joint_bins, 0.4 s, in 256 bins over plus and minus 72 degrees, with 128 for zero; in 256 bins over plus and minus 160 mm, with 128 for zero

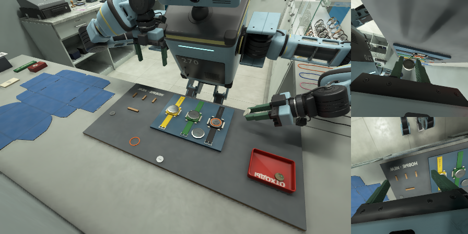R joints 128 31 -57 125 -63 115 -78, 342 -129 180, 0 0 -100, 0 100 0, 110. L joints 106 91 -76 118 -36 65 104, 391 298 74, 2 -84 -54, 100 2 0, 31. Torso joints 326. Base. Camera 869 262 493, -61 -35 -71, -45 89 -5

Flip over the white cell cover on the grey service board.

128 128 128 128 128 128 128 255 124 127 126 129 122 124 127 65 128 128 128 128
